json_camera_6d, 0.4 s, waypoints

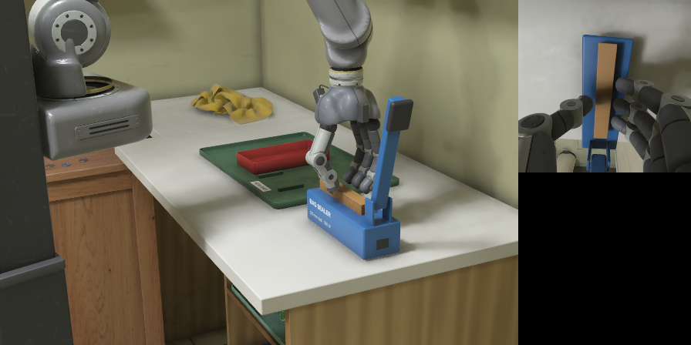R 159 11 1469, 4 95 32, 91 -16 38, 27, tips 0 -28 175, 30 23 178, 0 22 178, -30 22 178. Camera 590, -3 -95 -32
{"arm": {"position": [0.159, 0.011, 1.469], "rotation": [-0.413, -0.278, 0.867, 0.910, -0.163, 0.381], "gripper": 0.027, "thumb": [0.000, -0.028, 0.175], "index": [0.030, 0.023, 0.178], "middle": [0.000, 0.022, 0.178], "ring": [-0.030, 0.022, 0.178]}}

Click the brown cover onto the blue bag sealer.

{"arm": {"position": [0.099, -0.007, 1.437], "rotation": [-0.412, -0.278, 0.868, 0.910, -0.161, 0.381], "gripper": 0.031, "thumb": [0.000, -0.028, 0.176], "index": [0.030, 0.026, 0.178], "middle": [0.000, 0.026, 0.178], "ring": [-0.030, 0.026, 0.178]}}
